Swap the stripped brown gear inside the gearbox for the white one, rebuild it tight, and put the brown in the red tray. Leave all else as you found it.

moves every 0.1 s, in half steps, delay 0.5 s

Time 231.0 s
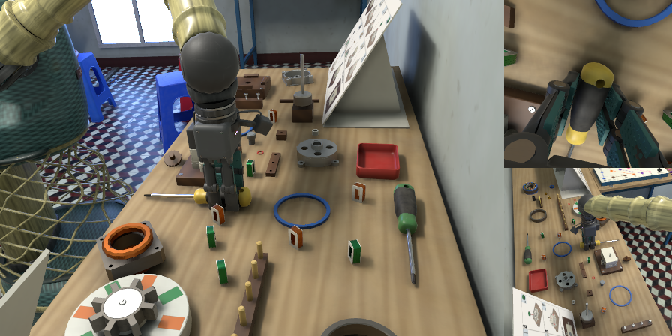C530 R482600401500600500479500402032e446494505

R493396505501490498500e469456515
R488402509500478496500
R479412513499462490500
R468438521502444485500
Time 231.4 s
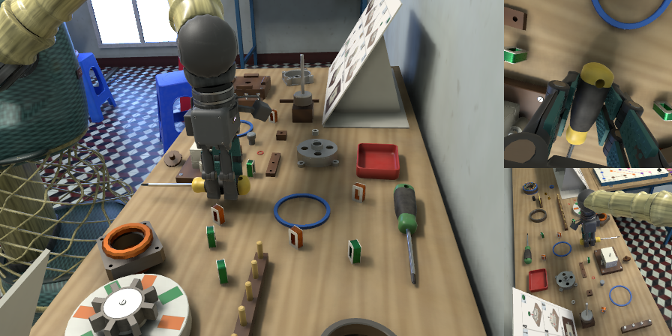C530 R482589401501600500479500402032e443489507

R460460526503430483500
R457482529506422481500e410414464
R456494530511418481500
R455500532512416482500
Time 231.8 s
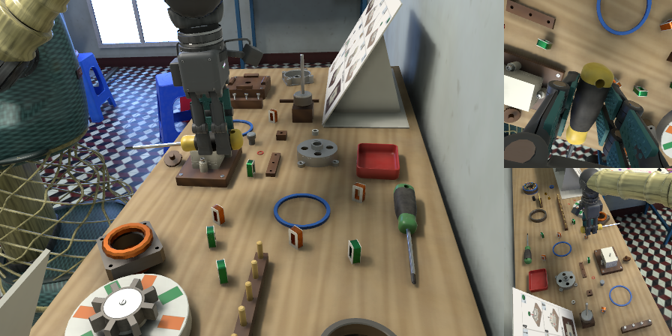C530 R479568403505600500496500400032e433477510

R453498531516416484500
R454498534518414487500
R453498531520414488500
R453498531521416491500e455492429
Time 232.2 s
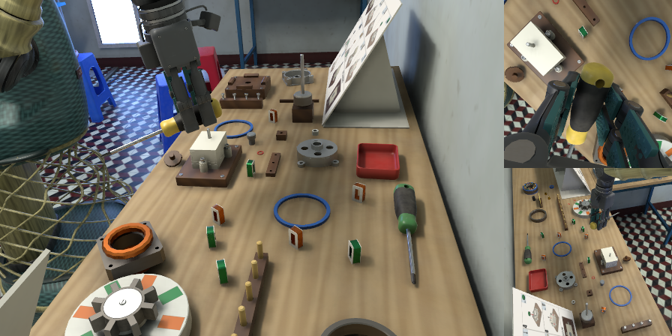C530 R470563409517598510550500414032e414458502

R451498530523416496500e490506456
R452498533522414501500e511514472
R451498530523414504500e524516486
R450498529521416507500e519514486
